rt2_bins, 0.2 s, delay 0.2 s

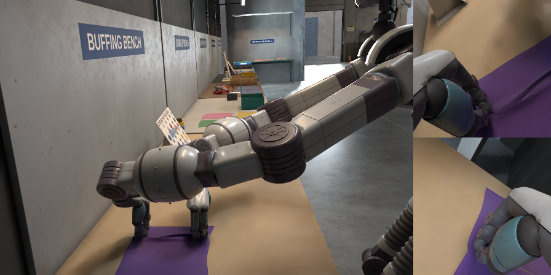R 636 392 25, 0 0 -100, -22 98 0, 0, tips 20 56 150, 30 68 154, 6 66 152. L 823 441 25, 1 0 -100, -21 98 0, 0, tips 21 -55 150, 30 -67 153, 6 -66 152. Base. Camera 272 1367 586, 31 -92 -24, -95 -31 -5

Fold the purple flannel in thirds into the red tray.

0 128 128 133 128 128 128 255 128 128 128 128 128 128 128 128 128 128 129 133 128 128 128 254 127 135 131 129 125 129 128 127 129 128 128 128
